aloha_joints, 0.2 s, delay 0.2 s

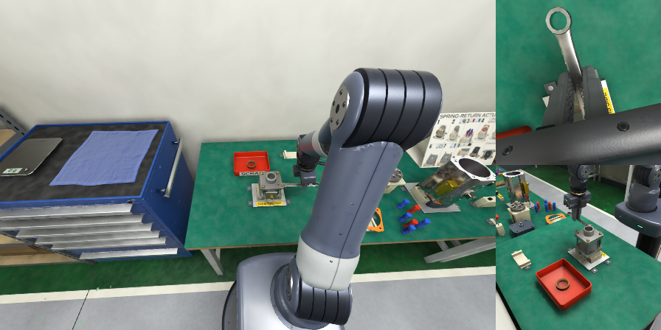R joints 11 30 106 -12 44 90, 423 -100 134, -1 -15 -99, -100 3 0, 12. Torso joints 532. Base. Head -3 50. Camera 18 149 753, 64 -3 -77, -5 -100 0
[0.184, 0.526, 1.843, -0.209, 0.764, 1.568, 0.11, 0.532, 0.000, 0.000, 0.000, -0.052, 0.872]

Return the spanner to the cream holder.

[0.204, 0.531, 1.834, -0.211, 0.763, 1.542, 0.00, 0.532, 0.000, 0.000, 0.000, -0.050, 0.870]
